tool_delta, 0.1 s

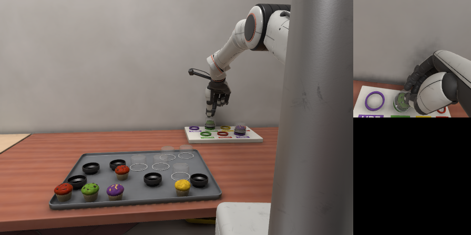R 164 242 1160, -10 99 13, 30 -9 95, 3, tips 22 55 175, 33 79 177, 9 79 177, -14 57 93, -30 55 84. Base. Camera 1143, 0 22 97, 100 0 0

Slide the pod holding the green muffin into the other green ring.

R499498505500500500497t500505499i500498500m500498500r500501496l500501497 B500500500
